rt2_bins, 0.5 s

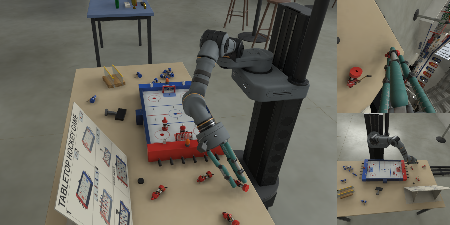R 363 558 42, -39 63 -67, -91 -17 38, 29. Base. Camera 723 1150 739, -16 -82 -55, -98 19 1

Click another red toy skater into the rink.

0 128 128 135 128 128 128 211 128 128 128
